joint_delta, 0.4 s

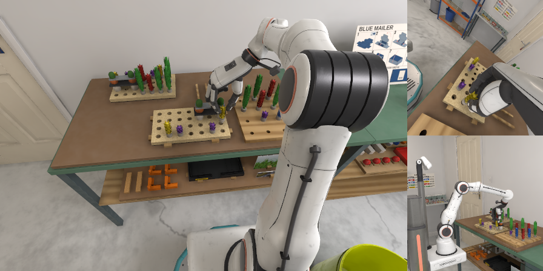R joints 12 19 89 5 101 -141, 579 14 132, -1 0 -100, -1 100 0, 17, tips 21 47 176, 34 85 178, 9 85 178, -14 61 80, -31 59 73. Torso joints 326. Base. Camera 19 148 629, 65 -7 -76, -10 -100 0

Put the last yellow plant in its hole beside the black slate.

R498507513512477500485t501510497i499494498m500496499r500500500l501499500 B500500500
